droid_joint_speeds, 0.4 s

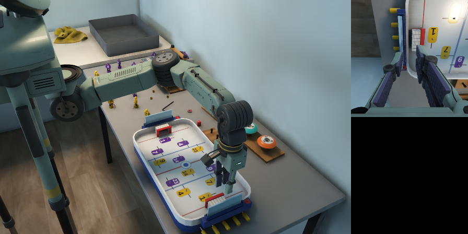R joints 12 106 89 80 -105 -94 -93, 575 -467 924, 1 0 -100, 0 100 0, 24. Torso joints 621. Base. Camera 178 -955 1608, 35 73 -59, 90 -43 0

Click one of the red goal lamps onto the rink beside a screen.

[-0.58, 0.00, -0.10, 0.44, -0.03, 0.03, 0.11, 0.72, -0.001, 0.000, 0.000, 0.000]
